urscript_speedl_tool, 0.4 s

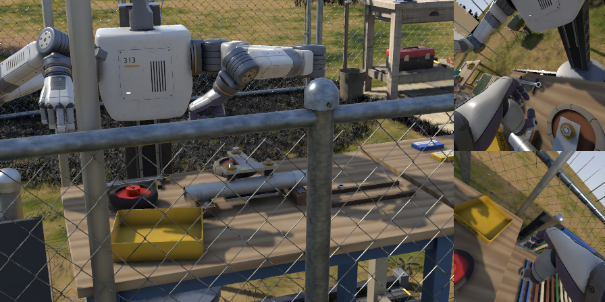R -377 430 1442, 0 100 0, 17 0 -99, 48, tips 15 15 124, 24 78 125, 6 79 125, -10 40 66, -21 39 60. L -63 497 1640, -1 100 0, 91 1 -40, 11, tips 18 -28 106, 18 -64 107, 6 -44 74, -10 -40 66, -21 -39 59. Base. Camera 651, -1 31 95, 100 2 0

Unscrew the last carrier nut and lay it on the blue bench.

speedl(in_tool([0.000, 0.000, 0.000, 0.00, 0.00, 0.00]), a=5) # right
rq_move(126) # right
set_thumb([0.000, 0.000, 0.000]) # right
set_index([0.000, 0.000, 0.000]) # right
set_middle([0.000, 0.000, 0.000]) # right
set_ring([0.000, 0.000, 0.000]) # right
set_little([0.000, 0.000, 0.000]) # right
speedl(in_tool([0.041, 0.064, -0.001, 0.00, 0.00, 1.66]), a=5) # left
rq_move(227) # left
set_thumb([0.001, 0.000, 0.004]) # left
set_index([0.001, -0.006, 0.003]) # left
set_middle([0.000, 0.002, 0.001]) # left
set_ring([0.000, 0.000, 0.004]) # left
set_little([0.000, 0.000, 0.000]) # left
set_base([0.000, 0.000, 0.000])
